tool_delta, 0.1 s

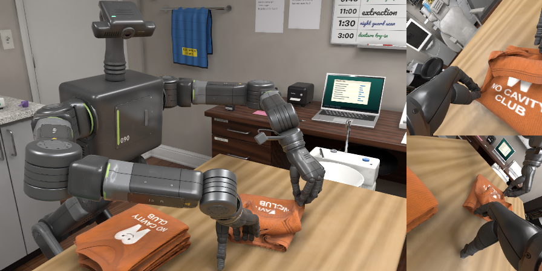R 54 526 697, 0 100 -2, 44 2 90, 96, tips 15 -12 123, 20 98 126, 4 107 125, -12 107 122, -27 101 104. L 252 499 864, -4 100 5, -61 -7 79, 0, tips 16 -39 125, 22 -51 126, 8 -50 127, -13 -47 122, -27 -49 109. Base. Camera 543, -1 34 94, 100 2 0

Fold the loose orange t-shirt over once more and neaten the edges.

R501497505502500500500t500500500i500493502m501498500r500500500l499503499 L500500500500500500501t504460478i496523488m497512493r500500500l499500500 B500500500
